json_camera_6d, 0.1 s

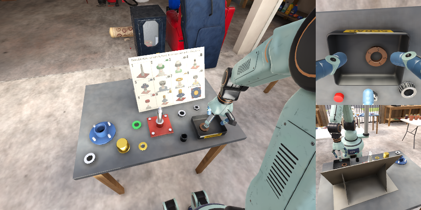R 264 72 667, 0 63 77, -94 -26 21, 71, tips 0 -43 147, 38 22 147, -38 22 147. Base. Camera 650, 0 -64 -77
{"arm": {"position": [0.264, 0.072, 0.667], "rotation": [-0.336, 0.729, -0.596, -0.942, -0.261, 0.212], "gripper": 0.071, "thumb": [0.000, -0.043, 0.147], "index": [0.038, 0.022, 0.147], "middle": [-0.038, 0.022, 0.147]}, "base": [0.000, 0.000, 0.000]}

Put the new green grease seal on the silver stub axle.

{"arm": {"position": [0.264, 0.071, 0.665], "rotation": [-0.336, 0.729, -0.597, -0.942, -0.261, 0.212], "gripper": 0.071, "thumb": [0.000, -0.044, 0.146], "index": [0.038, 0.022, 0.147], "middle": [-0.038, 0.022, 0.147]}, "base": [0.000, 0.000, 0.000]}
